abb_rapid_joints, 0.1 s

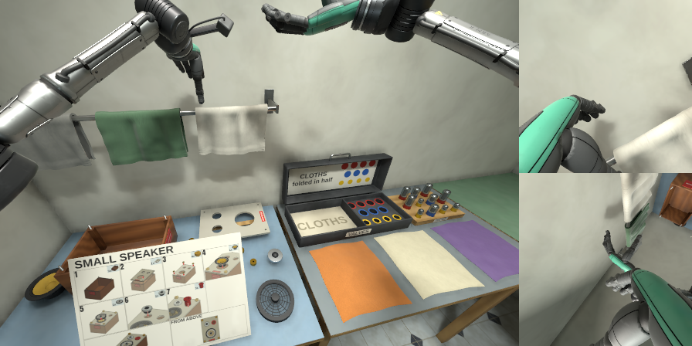R joints 113 54 -87 77 -10 40 -62, 582 -153 807, 32 65 69, 32 61 -72, 96, tips 15 -12 123, 21 106 124, 4 106 125, -13 107 122, -28 104 102. L joints 99 14 -64 59 41 -71 45, 697 58 611, 42 -6 -91, -91 -5 -42, 96, tips 15 12 123, 21 -106 124, 4 -106 125, -13 -107 122, -28 -104 102. Torso joints 392. Base. Head -9 32. Camera 90 -14 693, 84 -13 -53, -16 -99 0
T_ROB_R: MoveAbsJ [113.2,53.7,-87.3,77.0,-9.8,39.8,-61.8], vmax, fine, tool0;
T_ROB_R: g_MoveTo 96.0;
T_ROB_R: Set_thumb [15.1,-12.1,123.1];
T_ROB_R: Set_index [21.1,105.7,124.2];
T_ROB_R: Set_middle [4.0,106.3,125.3];
T_ROB_R: Set_ring [-12.5,106.7,121.6];
T_ROB_R: Set_little [-28.1,104.4,102.2];
T_ROB_L: MoveAbsJ [98.7,13.9,-63.5,59.3,41.5,-70.6,45.4], vmax, fine, tool0;
T_ROB_L: g_MoveTo 96.0;
T_ROB_L: Set_thumb [15.1,12.0,123.1];
T_ROB_L: Set_index [21.1,-105.7,124.2];
T_ROB_L: Set_middle [4.0,-106.2,125.3];
T_ROB_L: Set_ring [-12.5,-106.9,121.5];
T_ROB_L: Set_little [-28.1,-104.4,102.2];
Set_torso [391.9];
Set_base [0.0,0.0,0.0];
Set_head [-9.0,31.6];

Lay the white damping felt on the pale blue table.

T_ROB_R: MoveAbsJ [109.0,51.4,-85.3,75.9,5.0,24.9,-40.3], vmax, fine, tool0;
T_ROB_R: Set_thumb [14.9,-12.0,123.1];
T_ROB_R: Set_ring [-12.6,106.7,121.6];
T_ROB_L: MoveAbsJ [98.6,14.0,-63.5,59.5,41.5,-70.6,45.4], vmax, fine, tool0;
T_ROB_L: Set_index [21.1,-105.6,124.2];
Set_base [-0.1,0.2,0.0];
